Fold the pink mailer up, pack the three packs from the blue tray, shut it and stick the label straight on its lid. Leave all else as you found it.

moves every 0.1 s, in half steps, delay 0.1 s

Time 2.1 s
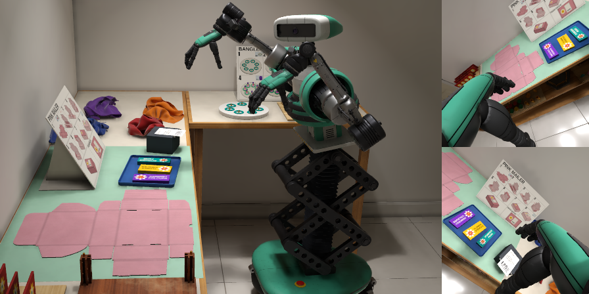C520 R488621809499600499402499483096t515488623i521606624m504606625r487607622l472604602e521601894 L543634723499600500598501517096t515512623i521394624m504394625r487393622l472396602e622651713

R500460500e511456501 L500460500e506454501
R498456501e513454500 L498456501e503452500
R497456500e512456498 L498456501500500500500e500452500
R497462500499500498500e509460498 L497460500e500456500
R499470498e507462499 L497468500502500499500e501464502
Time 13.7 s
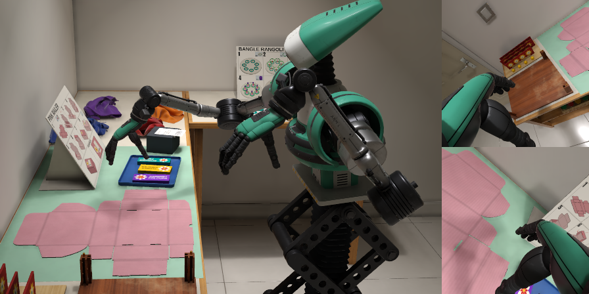C520 R429681720516599502402516492096t515488623i521606624m504606625r487607622l472604602e513655767 L520621562500600501598500518096t515512623i521394624m504394625r487393622l472396602e600634553

L474544451517484502500e488546511
L467560446521482501500e481552515
L457576448523480501500e474564520
L447594457524480499500e465570525
L434608470524484497500e454574531
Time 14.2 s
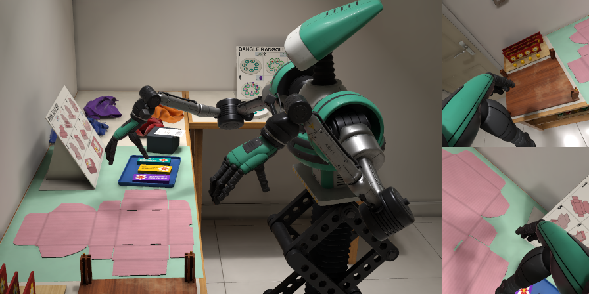C520 R429681720516599502402516492096t515488623i521606624m504606625r487607622l472604602e513655767 L514633551497599517595498531096t515512623i521394624m504394625r487393622l472396602e596646555

L420622490523488493500e441574538
L405626516521492491500e426570546
R500500500 L391626545516498490500e416564552
L382618574512504489500e407554560
L376606602506512488500e400542564
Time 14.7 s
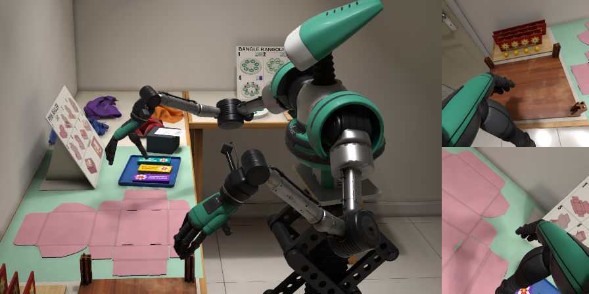C520 R429681720515599502402516492096t515488623i521606624m504606625r487607622l472604602e513655767 L493663550500593536591485538096t515512623i521394624m504394625r487393622l472396602e579663564

L373586626498516490500e397528569
L377568641490520492500e397516571
L385544650483522496500e402502572
L399524650479524499500e409490570
L412508643476524501500e419482568
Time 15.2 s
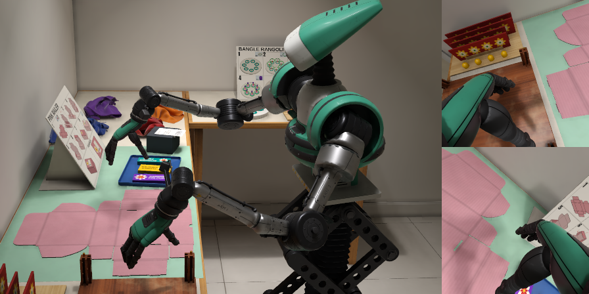C520 R429682720516599502402516492096t515488623i521606624m504606625r487607622l472604602e513655767 L461683578515593533594476525096t515512623i521394624m504394625r487393622l472396602e553669580

L425496630474524504500
L440488614475522506500
L452484595477518507500
L464484574479514509500
L475486551485510507500
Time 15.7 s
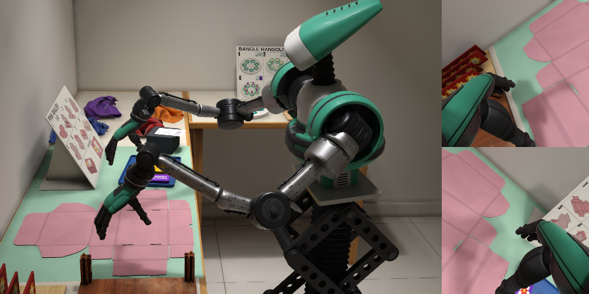C520 R429682720516599502402516492096t515488623i521606624m504606625r487607622l472604602e513655767 L442683607518598510597481511096t515512623i521394624m504394625r487393622l472396602e534663594

L488490529491506504500
L494496512
L498498502
hold
hold
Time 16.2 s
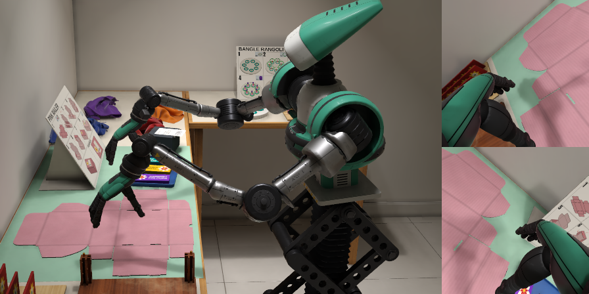C520 R429681720516599502402516492096t515488623i521606624m504606625r487607622l472604602e513655767 L438681614516599501598484508096t515512623i521394624m504394625r487393622l472396602e531661598

R504516501t500505501i500495501m500495500r500495500l500497502 L504516499t500495501i500505501m500505500r500505500l500503502
R506532501t500510501i500490501m500489500r500489500l500492504 L506532499t500490501i500510501m500511500r500511500l500508504
R508542500t500511501i500488501m500488500r500488500l500491505 L508542498t500489501i500512501m500512500r500512500l500509504
R506540501t500512500i500488500m500488500r500488500l501492504 L507538496t500487500i500512500m500512500r500512500l501508504
R506540501t500512500i500489500m500488500r500488500l501494503 L507540496t500488500i500511500m500512500r500512500l501506503
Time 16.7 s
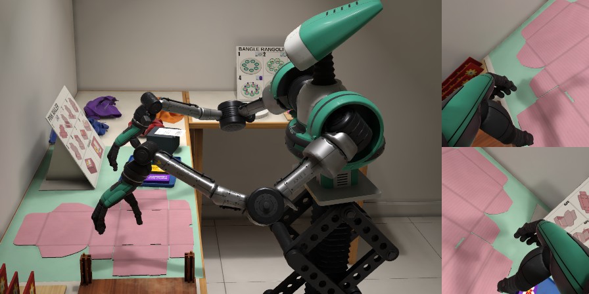C520 R430688720516599502402516492081t515499624i521594626m504595625r488595622l472596606e515657767 L439687614516599501598484508081t515501624i521406626m504405625r488405622l472404606e533663598

R506540501t500512500i500489500m500488500r500488500l501491502 L505540497t500488500i500511500m500512500r500512500l500509502
R508540500t500505500i500499500m500499500r500494500l500492502 L506540499t500495500i500501500m500501500r500506500l500508502
R508540500t501519498i500491499m500496499r500495500l500492500 L508540498t501481498i500508499m500504499r500505500l500507500
R506540501t500503500i500496500m500496500r500497500l500496500 L508540498t500497500i500504500m500504500r500503500l500499499
R506538501t500501500m500495500l500497500 L506538499t500499500m500505500r500503500
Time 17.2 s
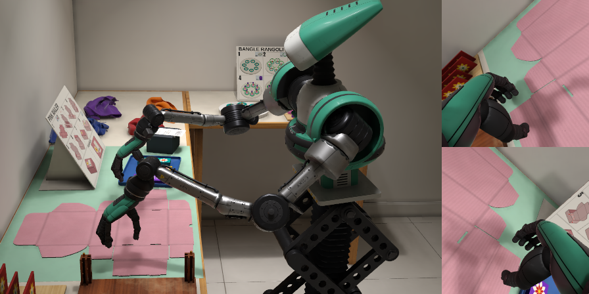C520 R432698720516599502402516492050t516518624i521581625m504584625r488582622l473583609e518661768 L441698613516599501598484508050t516482624i521419625m504416625r488418622l473417611e536667598

R504524499m500497500 L504524499m500503500l499501499
R504510499 Lm500501500l499502500
Rm500499500 Ll500503500
L500500500
hold
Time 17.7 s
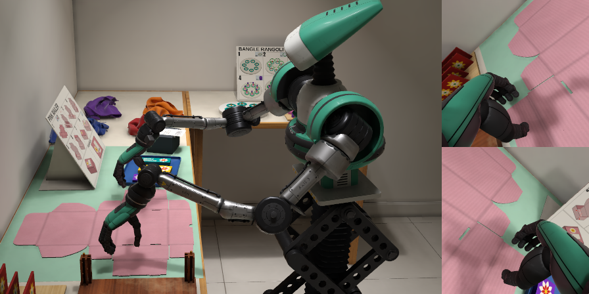C520 R433702720516599502402516492050t515514624i521580626m504580625r488580622l473582609e520662768 L441702613516599501598484508050t515485624i521420626m504420625r488420622l472418609e538669598

hold
R485524497 L487524499
R474546496 L477548497
R479548497 L481550498
R490532500 L491532498
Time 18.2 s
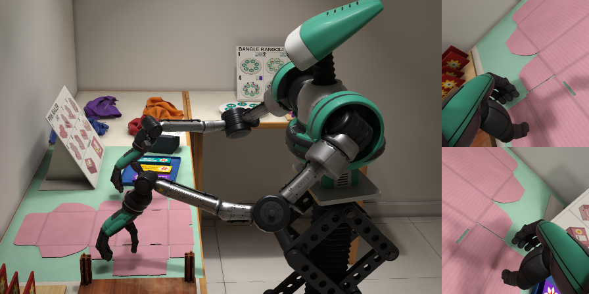C520 R429709719516599502402516492050t515514624i521580626m504579625r488580622l473582609e518664765 L438709613516599501598484508050t515485624i521420626m504420625r488420622l473418609e537669600

R500522500 L500520500
R502518500 L502518500
R502510500 L502512500
R500504500
hold
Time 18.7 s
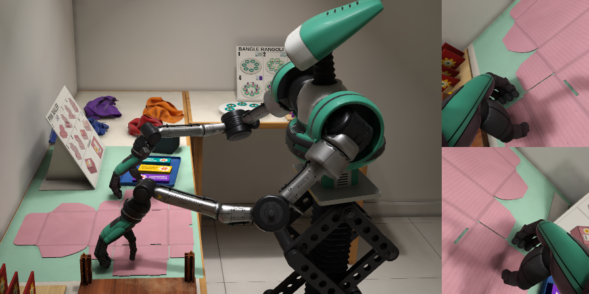C520 R429713719515599502402515492050t515514624i521580626m504579625r488580622l473582609e519665764 L438712613515599501599485508050t515485624i521421625m504420625r488420622l473418609e537669600

hold
hold
R515502501 L516502500
R531500501 L531500501
R546500504500500498500 L546500502
R554500504 L552502502
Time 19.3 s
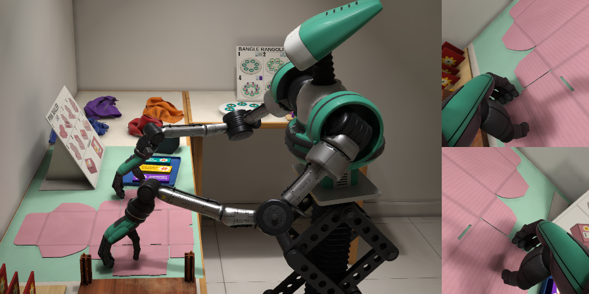C520 R433712719515599502401515492051t515514624i521581626m504580625r488580622l473582609e521665766 L441712613515599501599485508051t515485624i521419626m504420625r488420622l473418609e540671599

R559500505 L558502503
R560500503i500498499 L560502503i500502499
R558502503e533492538 L560502503
R554502504i500499500 L556500503
R548502503 L548500503i500501500m500501500e536510477
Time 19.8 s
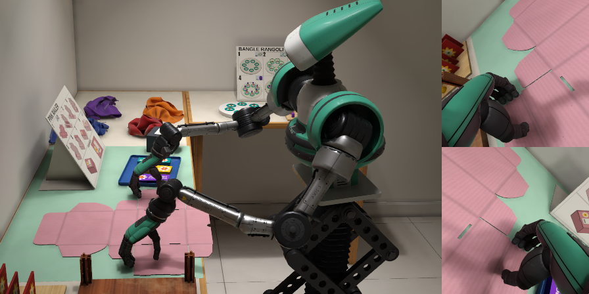C520 R448712721515599501401515492050t515514624i521579625m504579625r488580622l473582609e531665777 L457712615515599501599485508050t515485624i521421625m504420625r488420622l473418609e553679594

R540502503 L538500504
R525502502 L523500501i500500501
hold
L502502500
L500502500
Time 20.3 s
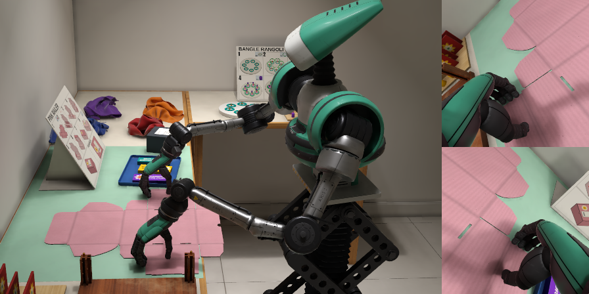C520 R453712722515599501401515492050t515514624i521579625m504580625r488580622l473582609e534664781 L462712616515599501599485508050t515485624i521421625m504421625r488420622l473418609e557679591

Rm500500501 Li500499500
R491486504t500505500i500495500m500495500r500495500l500496500 L507492513t500503500i500496500m500497500r500498500l500497500
R474456510 L519472537
R462444513488500503500i500495500m500495500r500495500l500496500 L533462564500502508500r500498500
R466460512467498508500t500504500i500495500m500495500r500495500l500496500 L548468585501508522500
R474482510449496512500t500504500i500495500m500495500r500495500l500496500 L561482595504512534500
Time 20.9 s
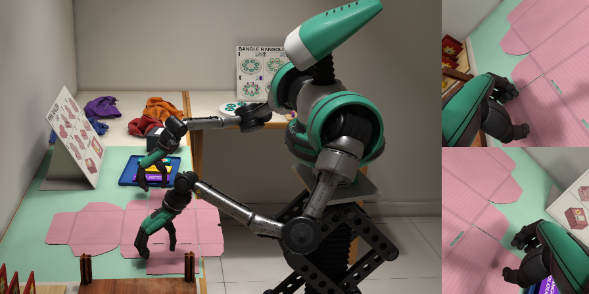C520 R449706723515599499402515491041t515519624i521574625m504575625r488575622l473578609e531662780 L465708622514599501599486507055t515488624i521418626m504418625r488418622l472415609e558680593

R476488510442496513500i500495500m500495500r500495500l500496500 L566486600505514538500
R475490508440498514500t500504500i500495500m500495500r500495500l500496500 L566488598505514540500i500501500
R473492508440498514500t500504500i500495500m500495500r500495500l500496500 L565490596505514540500
R473494508442498513500t500504500i500495500m500495500r500495500l500496500 L565490596505512540500
R471494509442498513500t500504500i500495500m500495500r500495500l500495500 L568490597505512540500
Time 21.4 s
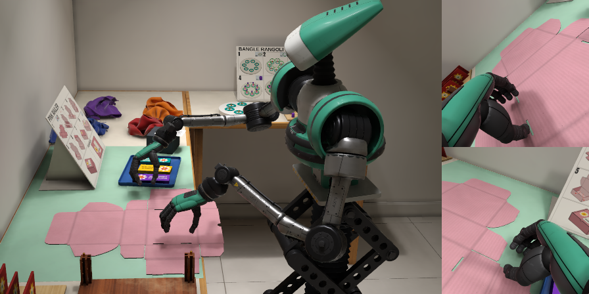C520 R442702723509588454401501484028t515524624i521566625m504567625r488568622l473572609e539663785 L478704647482598503598518496055t515488624i521418626m504418625r488418622l472415609e575687595

R473498506442498513500t499504500i500495500m500495500r500495500l500495500 L568492597505514540500
R474504502442496513500t499504500i500495500m500495500r500495500l500495500 L569494595503514538500e566508520
R477514499442496513500t500505500i500495500m500495500r500495500l500494500 L564506592504512534500
R481522496442496513500t500505500i500495500m500495500r500495500l500494500 L556530590503510524500
R487520495453498511500t500505500i500494500m500495500r500495500l500494500 L538544569501506514500
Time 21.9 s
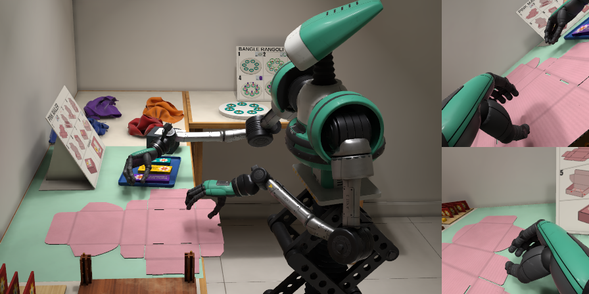C520 R435701722504554416402484485014t515530624i521558626m504559625r488560622l472564609e540675773 L493702672451587508586549487055t515488624i521419626m504418625r488418622l472415609e592690602

R495512495475500506500t500505500i500494500m500495500r500495500l500494500 L519536537
Rt500505500i500495500m500495500r500494500l500494500 L504524509
Rt500505500m500496500l500495500 L498520498
Rt500505500 L498520498
Rt500505500 L496522499
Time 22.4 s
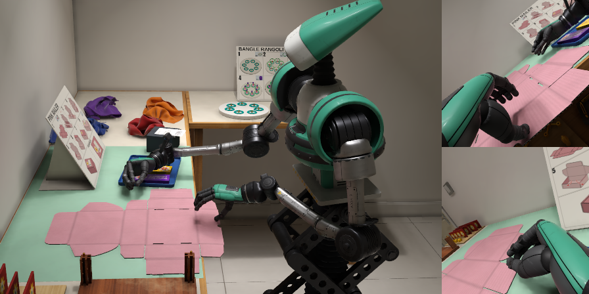C520 R434703721503535406403477488000t515538625i521551626m504551626r488551622l472554610e537679764 L497710681446584510582555485055t516488624i521419626m504418625r488418622l472415609e597691607

Rt500505498i500497498m500498499 L496522499
Rt502515494i499491496m500496498 L496522499t499501500
Rt502520491i499488495m500495497 L498516498
Rt502513495i499492497m500497498
Rt501503499i500496499m500499500
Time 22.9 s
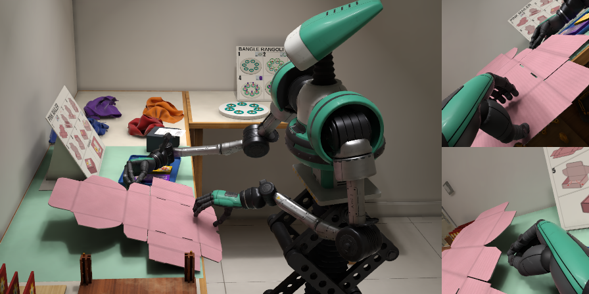C520 R434703721503535407403477488000t514544623i521551626m504549624r488551622l472553610e537679764 L496714681447584510583554485054t516487624i521419626m504418625r488418622l472415609e598691608

Rt501500500i500498499m500501500 L500502500
Lt499503500
hold
Rt500502499m500499500 L498508500t499503501
L498512498
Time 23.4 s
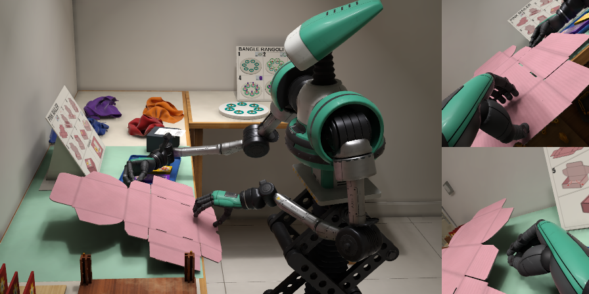C520 R434703721503535407403477488000t515542624i522551625m504550625r488551622l472553610e537679764 L496714681446584510583554485054t515487624i521419626m504418625r488418622l472415609e598691608

L498512498t499504501
hold
Lt499503500
hold
Lt500499499i500502500m500501500
